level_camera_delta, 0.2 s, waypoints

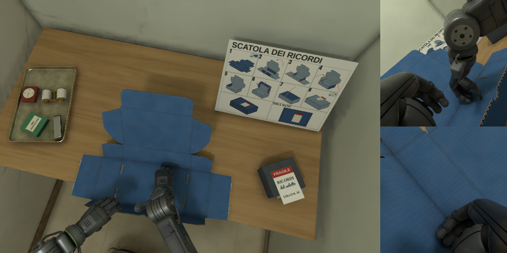R -113 973 133, -1 100 5, -7 -5 100, 27, tips 13 20 104, 18 59 105, 4 59 106, -10 60 102, -23 61 92. L -252 867 17, 30 91 30, -63 42 -65, 43, tips 12 -12 104, 18 -67 105, 3 -67 105, -11 -68 102, -23 -70 92. Base. Camera 1769, -1 94 33, 100 1 0

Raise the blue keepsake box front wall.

R500509499500500500511t501490502i500500500m500500500r500500500l500500500 L499501502500500500504t500503500i500497500m500497500r500498500l500498500
